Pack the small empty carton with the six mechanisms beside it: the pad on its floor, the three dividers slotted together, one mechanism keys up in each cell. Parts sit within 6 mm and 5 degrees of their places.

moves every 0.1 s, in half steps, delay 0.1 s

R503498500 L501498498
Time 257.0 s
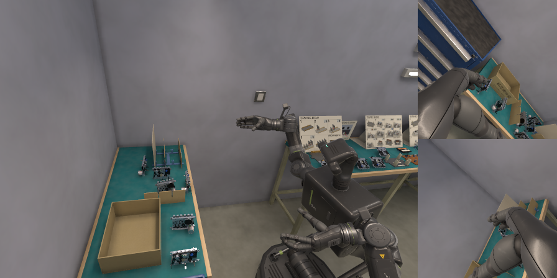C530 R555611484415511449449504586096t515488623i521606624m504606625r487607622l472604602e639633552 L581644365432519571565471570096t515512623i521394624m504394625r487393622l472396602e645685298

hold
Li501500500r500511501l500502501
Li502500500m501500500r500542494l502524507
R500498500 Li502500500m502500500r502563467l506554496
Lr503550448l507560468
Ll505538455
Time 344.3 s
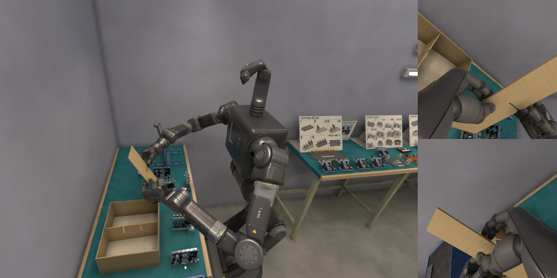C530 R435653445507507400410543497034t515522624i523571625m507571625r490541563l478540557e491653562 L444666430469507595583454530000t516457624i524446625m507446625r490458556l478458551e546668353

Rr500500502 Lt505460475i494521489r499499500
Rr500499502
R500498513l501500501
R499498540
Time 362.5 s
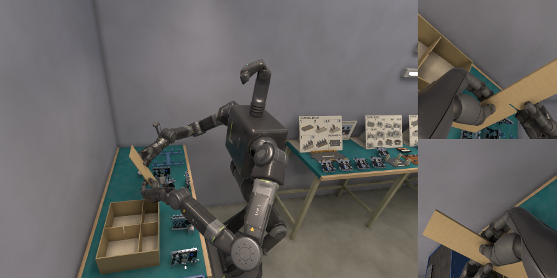C530 R434652445507507400410544497000t514537624i524551626m505552626r490543556l478541551e494660558 L443665430466508594582455534000t515459624i524449625m507447624r490458556l478459552e542659347

Rt501499499i500503500m501502499
Rt501499499i501507501m500503499
Rt501494500i501514500m500509500r500498503l500499502
Rt501487500i501522498m500514501r500499503l500498505
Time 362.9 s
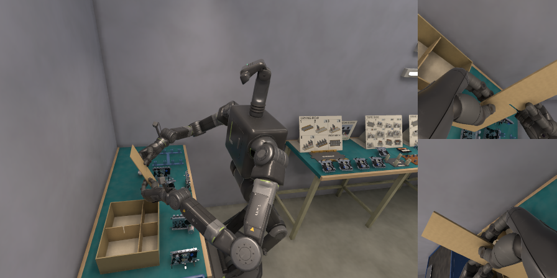C530 R434653445507507400410544497004t515534624i524552626m506555625r490543556l478541551e494660558 L443665430466508594583455534000t515459624i524449625m507447624r490457556l478459551e542659347

Rt500484501i500520498m500517501r500498506
Rt500488500i499514499m500514500
Rt500495500l501500502
Rr500500502
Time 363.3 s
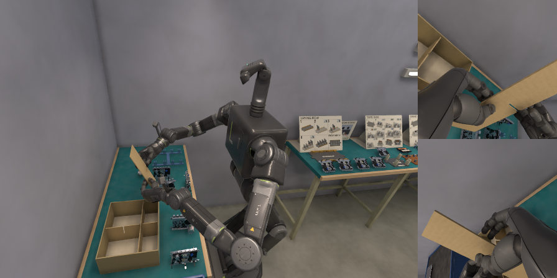C530 R434653445507507400410544497041t515519624i524575625m506574625r490541562l478539556e494660558 L443665430466508594583455534000t515459624i524449625m507447624r490457556l478459551e542659347

Rr500500502l501500502
Rr500500502
Rr500500502l500500502
hold
R500498516r500499501
R499498543r500499501
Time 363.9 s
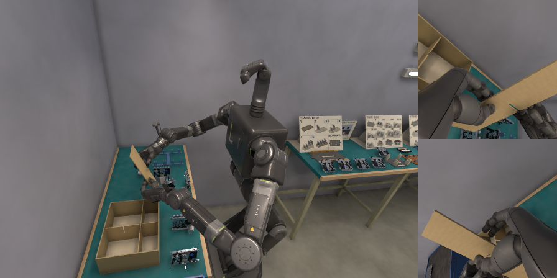C530 R434653445507507400410544497042t515518624i523576625m506575625r490541565l479539559e494659559 L443665430466508594583455534000t515459624i524449625m507447624r490457556l478459551e542659347

R500500564506500505500
R504502569516496512500
R504502562525492520500 L501498496496500499500
R505502552531492522500e504442549 L496496486488502499500
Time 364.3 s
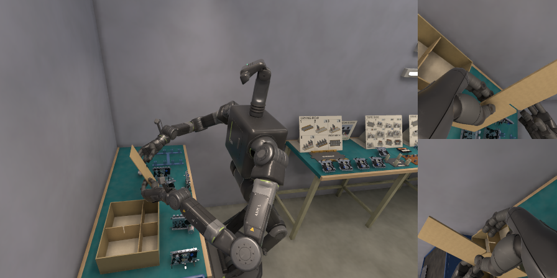C530 R434653457508514401408539499042t515518624i523576625m506576625r490540566l479539559e497651570 L443665431466508594583455534000t515459624i524449625m507447624r490457556l478459551e542659346

R505506545533492523500 L490496474480502497500e481458475
R505506542533490523500 L486494463472502496500e477448471
R506504541531490522500 L484492459467504497500e477448474
R506506541531492522500 L485492460462504496500e476452481
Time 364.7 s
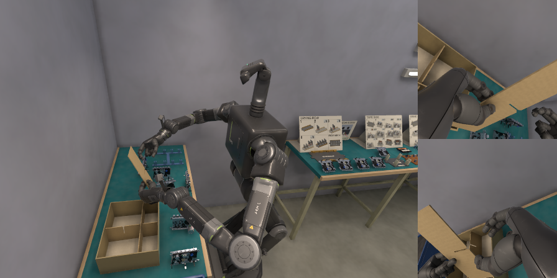C530 R435656467510537408403524500042t515518624i523576625m506576625r490540566l479539559e498641577 L441665425467523592582459540000t515459624i524449625m507447624r490457556l478459551e538650342

R507504539533492523500 L486492463461504495500
R507506536533490523500 L486492463461504495500
R508506535533490523500 L484492465462504496500
R507506533531492522500 L486492466462504496500
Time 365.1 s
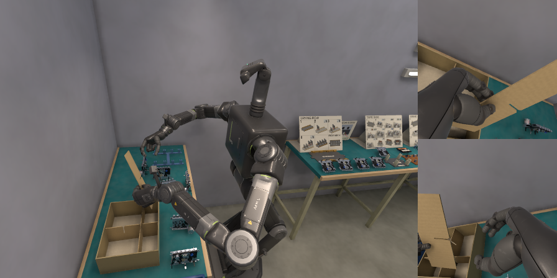C530 R436658475507558419400509497042t515518624i523576625m506576625r490540566l479539559e500635581 L438665417471547583582467547000t515459624i524449625m507447624r490457556l478459551e533642340

R508506535533492523500 L486492469462504496500
R508506535533492523500 L488494470461502495500
R510506533533490523500 L488494470460502496500
R507508533531492522500 L487494472461504497500
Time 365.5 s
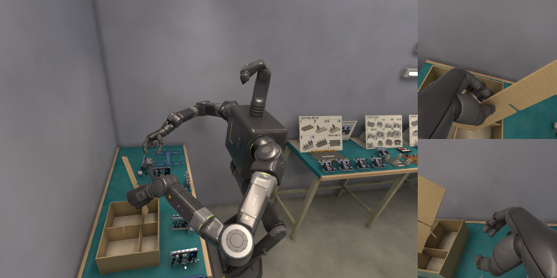C530 R437660482501575434401493492042t515518624i523576625m506576625r490540566l479539559e503631584 L435665410475568568582478553000t515459624i524449625m507447624r490457556l478459551e528636340

R508508532531492522500 L487496472462504496500
R508508535533492523500 L487498472462504496500e470472509
R511508534533490523500 L487498472461504495500
R510510536532490520500 L488500470462502496500
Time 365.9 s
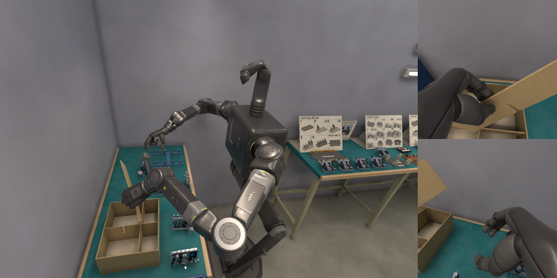C530 R438663490491587452403480483042t515518624i523576625m506576625r490540566l479539559e506628587 L432665404479585549583490554000t515459624i524449625m507447624r490457556l478459551e522631342

R511512537531492522500 L488502470462502496500
R510512539533492523500 L488506470462504496500
R512512540533492523500 L487512472461504495500
R510512539529492521500 L488518473460504496500
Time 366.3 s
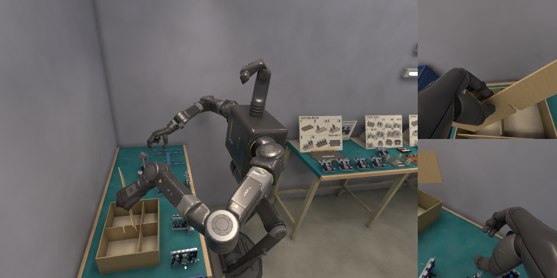C530 R439666499479593471409471472042t515518624i523576625m506576625r490540566l479539559e510624590 L430667397483595525584501554000t515459624i524449625m507447624r490457556l478459551e517629344

R510510536525492517500 L490526477462502496500
R509508527520494513500 L494530485464502497500
R506504518514496508500 L497532495471502498500e477500520
R504502508 L500530500478502498500
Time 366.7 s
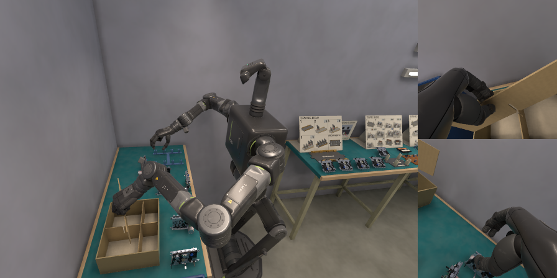C530 R440668506470594485414466462042t515518624i523576625m506576625r490540566l479539559e513621592 L428673392486599501586512550000t515459624i524449625m507447624r490457556l478459551e512629348

L500522500486502499500
hold
L503502500
hold
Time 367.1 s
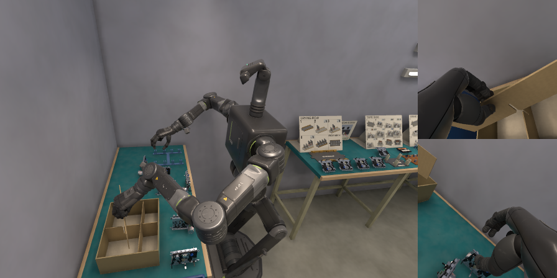C530 R440668507469594486414466462042t515518624i523576625m506576625r490540566l479539559e513621592 L428677392487599492586515548000t515459624i524449625m507447624r490457556l478459551e511629350

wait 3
R502496497
hold
hold
R502498497
hold
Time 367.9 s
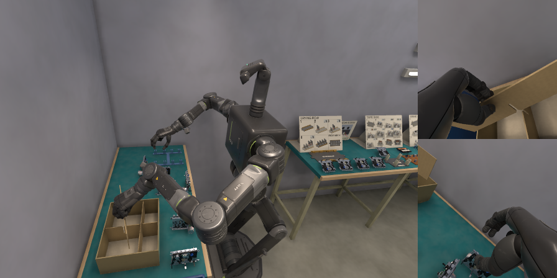C530 R440668506469594486414466462042t515518624i523576625m506576625r490540566l479539559e513621592 L428677392487599493586515548000t515459624i524449625m507447624r490457556l478459551e511629350

hold
L495502496500496500500
L489508491500492500500t507460475m498520487
L489518494
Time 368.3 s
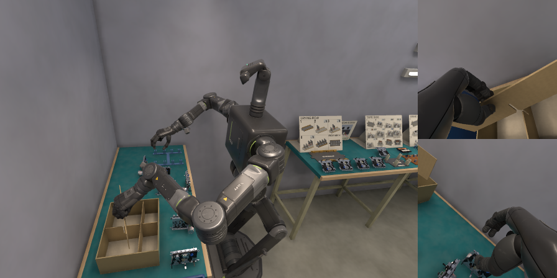C530 R440668506469594486414466462042t515518624i523576625m506576625r490540566l479539559e513621592 L427677392487599492586515550000t515459624i524449625m507447624r490457556l478459551e510630351

L497526498
L501532498
L504532498
L504530498
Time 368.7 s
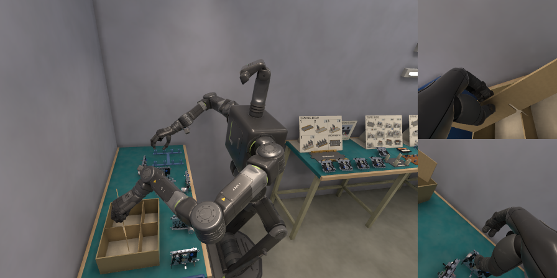C530 R440668506469594486414466462042t515518624i523576625m506576625r490540566l479539559e513621592 L426683391487599492585515551000t515459624i524449625m506447624r490457556l478459551e510633352

L503526500
hold
L501504498
hold
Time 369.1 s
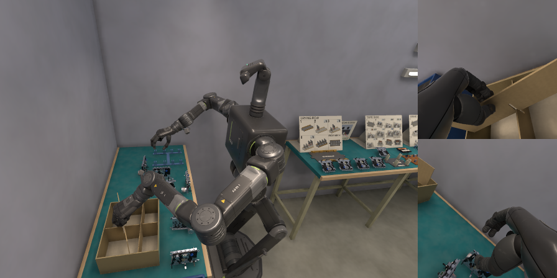C530 R440668506469594486414466462042t515518624i523576625m506576625r490540566l479539559e513621592 L426687391487599492585515551000t515459624i524449625m506447624r490457556l478459551e510634353

hold
hold
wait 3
L500502497500506500500
L495506496498514499500
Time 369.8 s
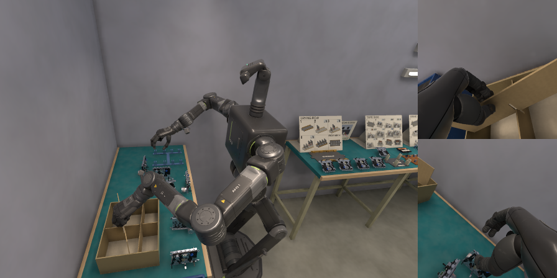C530 R440668506469594486414466462042t515518624i523576625m506576625r490540566l479539559e513621592 L426687391487599492585515551000t515459624i524449625m506447624r490457556l478459551e511634352

L492512494498524499500
L489514494500528500500e511492486
L488520493500528500500
L487522494500526500500
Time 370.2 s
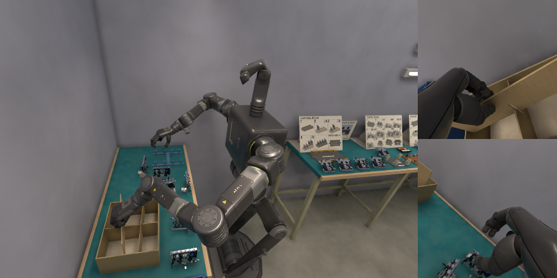C530 R440668506469594486414466462042t515518624i523576625m506576625r490540566l479539559e513621592 L424690391487599493592515537000t515459624i524449625m506447624r490457556l478459551e512633350

L491534495500520500500
L494544495502512501500
L498554496
L500554497
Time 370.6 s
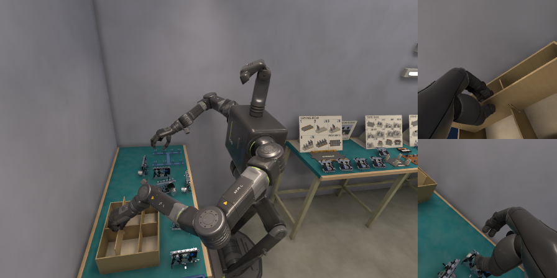C530 R440668506469594486414466462042t515518624i523576625m506576625r490540566l479539559e513621592 L421697390486599495596515525000t515459624i524449625m506447625r490457556l478459551e513637351

L500548500
L500532500
L501516498e496502505
hold
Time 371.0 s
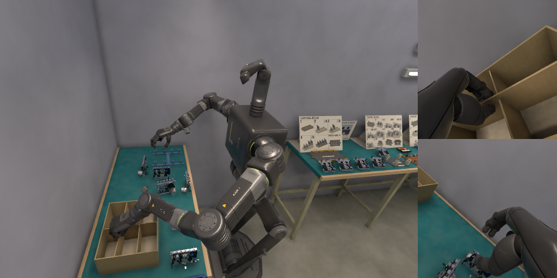C530 R440668506469594486414466462042t515518624i523576625m506576625r490540566l479539559e513621592 L421706390486599495596515525000t515459624i524449625m506447625r490457556l478459551e513640353

hold
hold
L503498500500498500500
L502498501500496500500
L502500501500496500500
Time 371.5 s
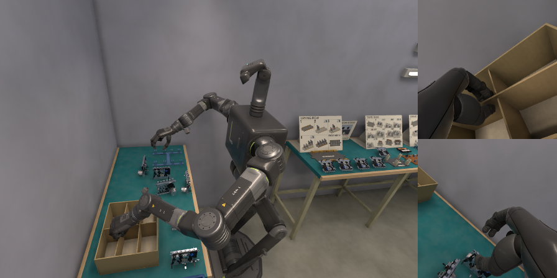C530 R440668506469594486414466462042t515518624i523576625m506576625r490540566l479539559e513621592 L422706390486599495595515526000t515459624i524449625m506447625r490457556l478459551e513640353

L501504498
L501504498
hold
hold
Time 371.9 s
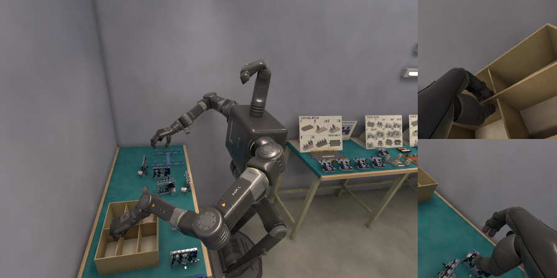C530 R440668506469594486414466462042t515518624i523576625m506576625r490540566l479539559e513621592 L421706390486599495595515527000t515459624i524449625m506447625r490457556l478459551e513640353

L501500498
hold
hold
hold
L501498498
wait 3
Lt507462478i493521489m499519488
Lt503480492i497510496m499510495
Lt500501500i500499500m500501500
Lm501499500
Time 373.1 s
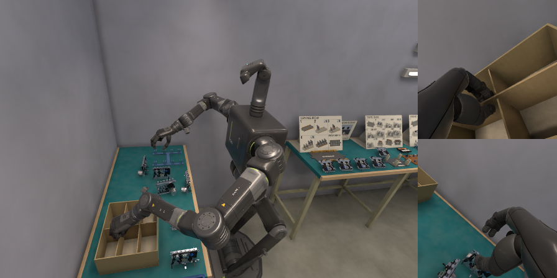C530 R440668506469594486414466462042t515518624i523576625m506576625r490540566l479539559e513621592 L421706390486599495595515527000t515461624i525449625m505446625r490457556l478459551e513640353

Lt500501500i500498500m501498500
Lt500501500i500498500m500498500
Lt500502500i500497500m500497500
Lt500509500i500490500m500491500r500501502l501502502
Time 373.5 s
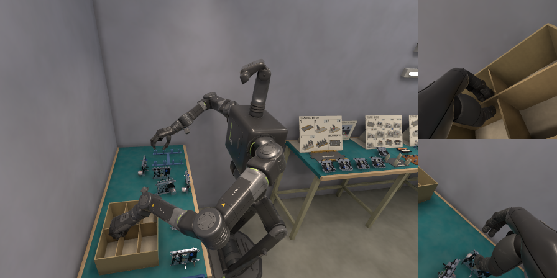C530 R440668506469594486414466462042t515518624i523576625m506576625r490540566l479539559e513621592 L421706390486599495595515527003t515463624i525446625m506444625r490457556l478459551e513640353

Lt500514500i500485500m500486500r500502506l501502505
Lt500517500i500482500m500483500r500501504l500501504
Lt500511500i499487500m500489500r500501507l500500503
hold
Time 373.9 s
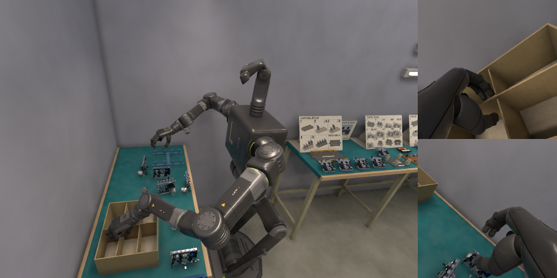C530 R440668506469594486414466462042t515518624i523576625m506576625r490540566l479539559e513621592 L421706390486599495595515527038t515480624i524427625m506426625r490459561l478460556e513640353

Lr500501504l501500502
Lr500500502
Ll500500502
Ll500500502
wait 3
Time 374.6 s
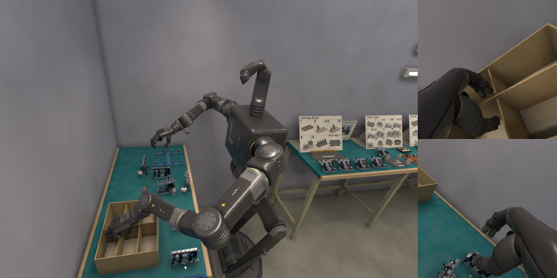C530 R440668506469594486414466462042t515518624i523576625m506576625r490540566l479539559e513621592 L421706390486599495595515527041t514481624i524425625m506425625r490460566l478460559e513640353

L504480498
L502450497
L506422482499502504500
L514406463498506509500
L535406449495510516500e556454435
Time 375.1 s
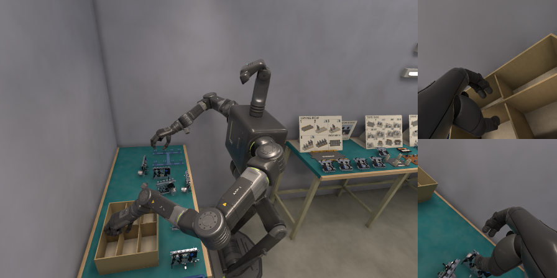C530 R440668506469594486414466462042t515518624i523576625m506576625r490540566l479539559e513621592 L422696388484599495595517526041t514481624i524425625m506425625r490460566l478460559e516635348

L559416445495514522500
L584432452494516523500
L603444464495518519500
L613454477497518513500
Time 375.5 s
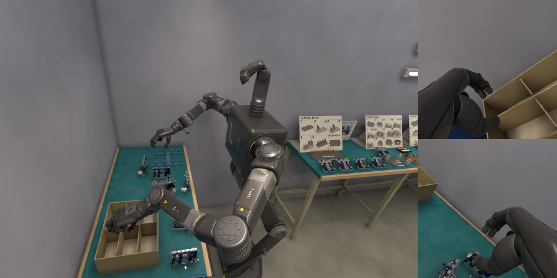C530 R440668506469594486414466462042t515518624i523576625m506576625r490540566l479539559e513621592 L437679378468594493593533514041t514481624i524425625m506425625r490460566l478460559e535628334

L613458482501518506500
L610464487503518500500
L606468489504516495500
L591474491504512495500
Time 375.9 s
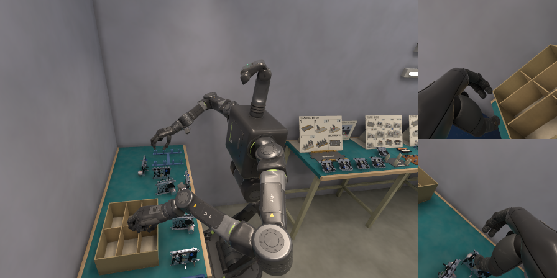C530 R440668506469594486414466462042t515518624i523576625m506576625r490540566l479539559e513621592 L456672375465594497593535505041t514481624i524425625m506425625r490460566l478460559e558620326

L569480493504508498500
L541488497503506500500
L516494500
hold
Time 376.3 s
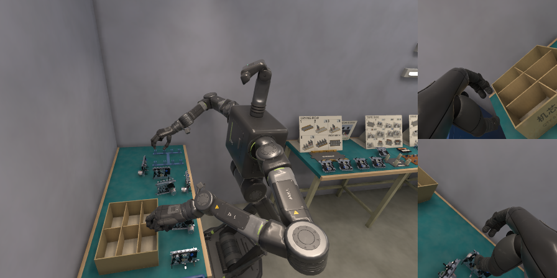C530 R441668506469594486414466462042t515518624i523576625m506576625r490540566l479539559e513621592 L469668374466594500594534500041t514481624i524425625m506425625r490460566l478460559e569615325

hold
L498500499
R501500496 L498500496498500499500
R503504477500496500500 L490500477496498499500
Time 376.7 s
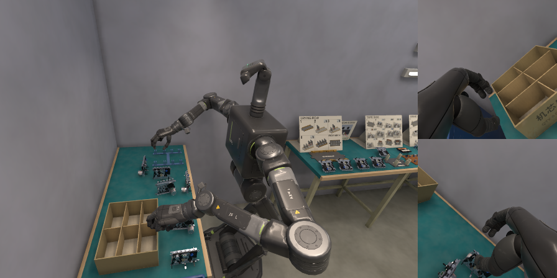C530 R441668506469594486414466462042t515518624i523576625m506576625r490540566l479539559e513622592 L468668374466594500594534500041t514481624i524425625m506425625r490460566l478460559e569615325

R504508452500490500500 L486498456492498497500
R505512423502484501500 L496498433485494493500
R508516402503480502500 L521498422479492491500
R511518389503476502500 L557500428
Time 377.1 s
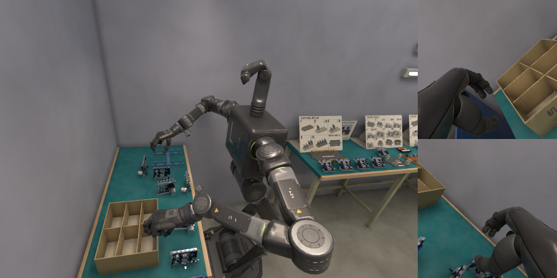C530 R442670495470594484418466455042t515518624i523576625m506576625r490540566l479539559e505632585 L468668364469595492595531500041t514481624i524425625m506425625r490460566l478460559e572613325

R514518386503474502500e437564435 L587498444498500499500
R515516387503472505500 L601498460512504504500e623448528
R515516387503470505500 L596498472519506508500e621450537
R514518386505470504500 L576498481517506508500
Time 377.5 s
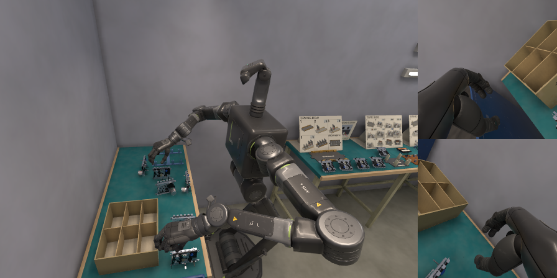C530 R444674472470594481428465440042t515518624i523576625m506576625r490540566l479539559e493644571 L484668353469595493595531500041t514481624i524425625m506425625r490460566l478460559e595604331

R512518387505468504500 L551500490509504505500
R515520387504468501500 L524500496504502501500
R521518389504468501500 L506500499
R530518391504466501500
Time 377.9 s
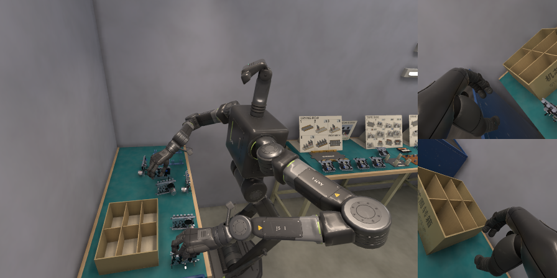C530 R448678449473594479444467424042t515518624i523576625m506576625r490540566l479539559e483650554 L494668352465594500594535500041t514481624i524425625m506425625r490460566l478460559e603600334

R537518394503464500500e460506418
R547516399504464498500e464500420
R554516403502466497500e469498420
R562516406502466494500e475498419
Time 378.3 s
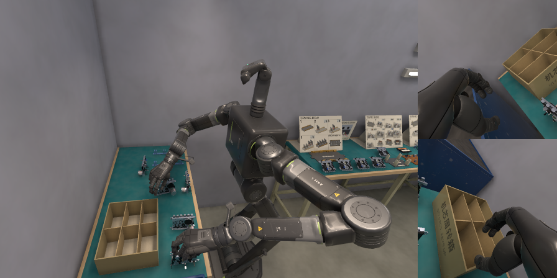C530 R456682427479595476464470412042t515518624i523576625m506576625r490540566l479539559e476651537 L494668351466594500594534500041t514481624i524425625m506425625r490460566l478460559e602600334

R563516410502466494500
R567514412502464494500
R568514411501464493500
R568516411501466493500
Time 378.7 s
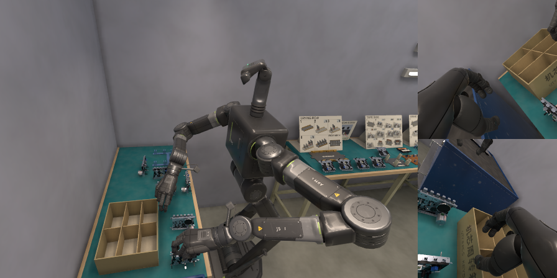C530 R470685409489596474485473405042t515518624i523576625m506576625r490540566l479539559e472650520 L494668351466594500594534500041t514481624i524425625m506425625r490460566l478460559e602600334

R568516411501468493500
R569516409499470494500
R567516412499472494500
R563520417500474497500
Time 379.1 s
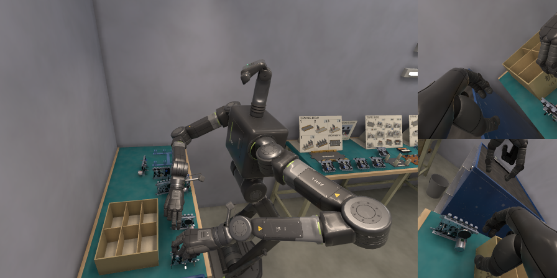C530 R484689390499597474505474404042t515518624i523576625m506576625r490540566l479539559e473649502 L494668351466594500594534500041t514481624i524425625m506425625r490460566l478460559e602600334

R557522425500478497500
R541524445500486497500
R525524469498492499500
R509516489
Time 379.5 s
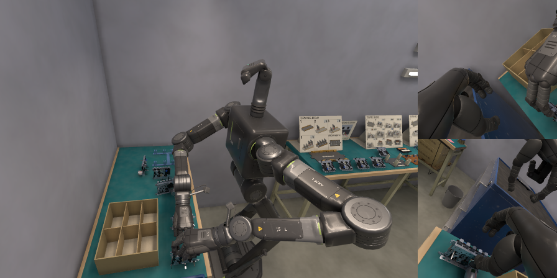C530 R495694376505597475518474405042t515518624i523576625m506576625r490540566l479539559e477649488 L494668351466594500594534500041t514481624i524425625m506425625r490460566l478460559e602600334

Re501496493
hold
hold
hold
